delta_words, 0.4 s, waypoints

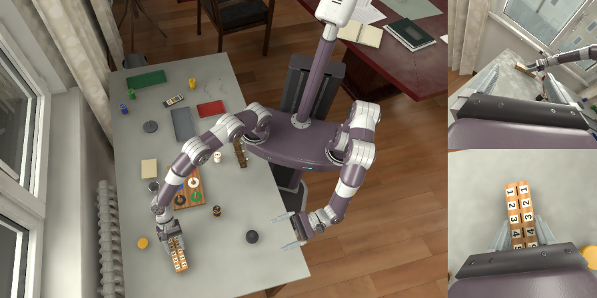R -206 1336 344, 22 81 -55, -93 1 -36, 49. L 201 1159 348, -94 12 -32, -34 -37 86, 94. Base. Camera 1373, 0 85 53, 100 0 0

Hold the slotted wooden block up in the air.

R right 1 up 58 tipaway 0 close 10 L right 0 tipaway 0 B501500500
